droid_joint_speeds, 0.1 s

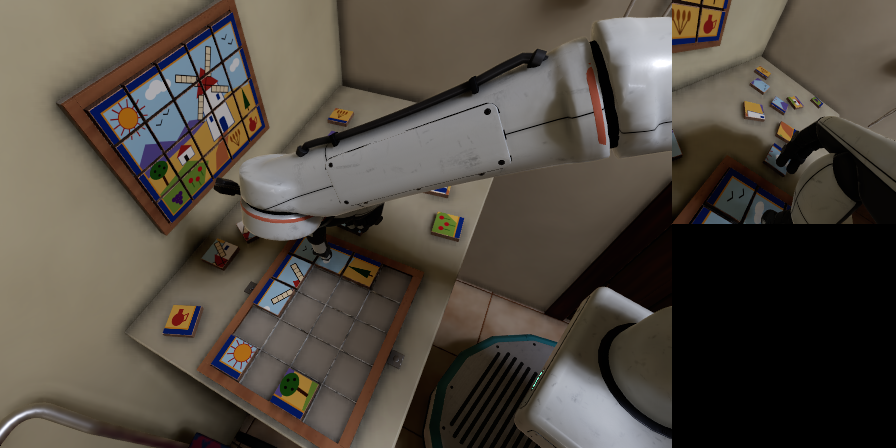R joints -31 21 98 -63 90 95, 584 162 903, 2 1 -100, 26 -97 0, 66, tips 21 23 176, 34 110 178, 9 111 178, -14 57 94, -30 55 85. Torso joints 421. Base. Camera 291 413 1437, 46 -39 -79, -72 -69 -8

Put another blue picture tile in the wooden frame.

[0.37, -0.05, 0.05, 0.05, -0.20, -0.17, 0.51, 0.000, 0.000, 0.000, 0.000, 0.000, 0.000, 0.000, 0.000, 0.000, 0.000, 0.000, 0.000, 0.000, 0.000, 0.000, 0.000, 0.000, 0.000, 0.00]
